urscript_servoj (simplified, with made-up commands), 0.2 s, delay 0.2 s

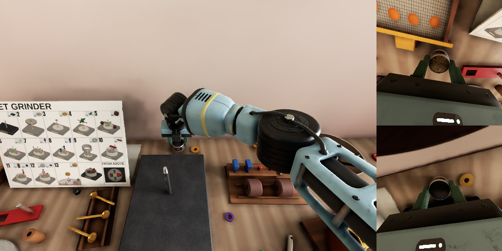R joints 102 -6 -101 47 -96 72 -124, 596 42 41, 13 1 -99, 0 -100 -1, 48. L joints 59 89 -60 77 95 -69 -13, 350 676 40, -1 -1 -100, 0 -100 1, 48. Torso joints 454. Base. Head 0 44. Camera 167 0 554, 72 0 -69, 0 -100 0
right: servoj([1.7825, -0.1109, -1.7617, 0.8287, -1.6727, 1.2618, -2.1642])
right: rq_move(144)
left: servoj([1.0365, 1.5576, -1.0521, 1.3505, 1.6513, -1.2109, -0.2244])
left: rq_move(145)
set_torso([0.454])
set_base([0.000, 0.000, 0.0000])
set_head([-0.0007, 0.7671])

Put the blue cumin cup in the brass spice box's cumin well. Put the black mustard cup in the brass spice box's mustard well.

right: servoj([1.9279, 0.0774, -1.7100, 1.1635, -1.6280, 1.3586, -2.1739])
right: rq_move(166)
left: servoj([1.1218, 1.6371, -0.9204, 1.4459, 1.6428, -1.4288, -0.1865])
left: rq_move(167)
set_head([0.0005, 0.7669])
